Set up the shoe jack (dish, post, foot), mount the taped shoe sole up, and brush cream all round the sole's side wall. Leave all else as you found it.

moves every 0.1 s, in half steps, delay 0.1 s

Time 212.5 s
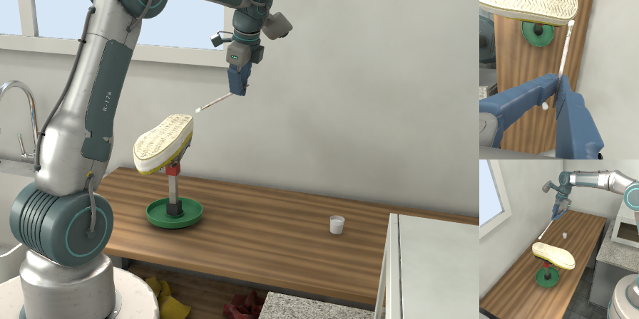C521 R498578567492594533541473587004e451509468

hold
hold
hold
hold
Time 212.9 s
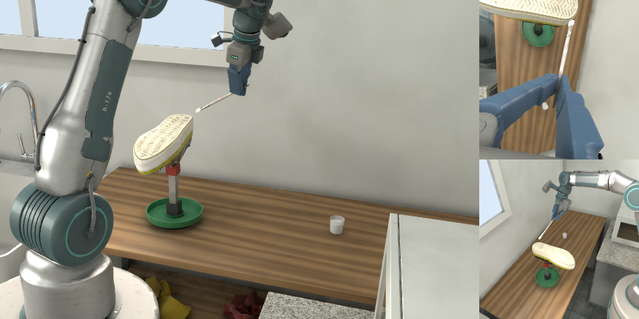C521 R498578567492594533541473587004e451509468

hold
hold
hold
hold
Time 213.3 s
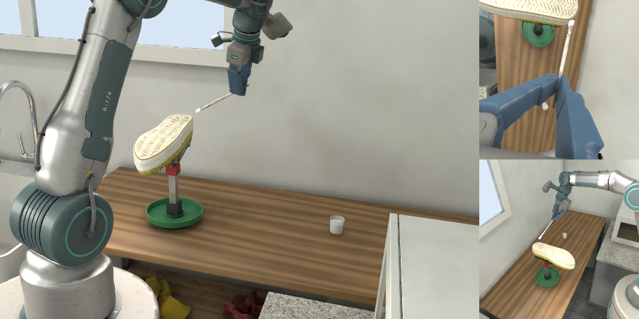C521 R498578567492594533541473587004e451509468

hold
hold
hold
hold
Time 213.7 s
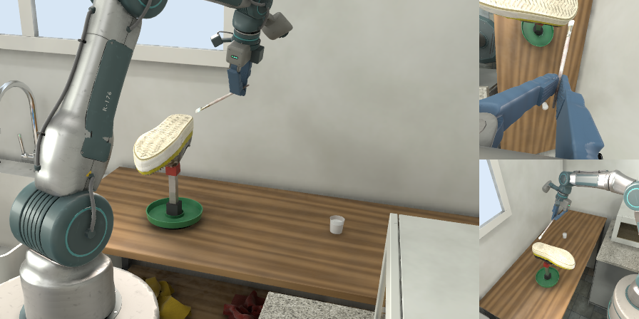C521 R498578567492594533541473587004e451509468

R498504496
R499514494
R500526493503502499500
R499536490503504499500
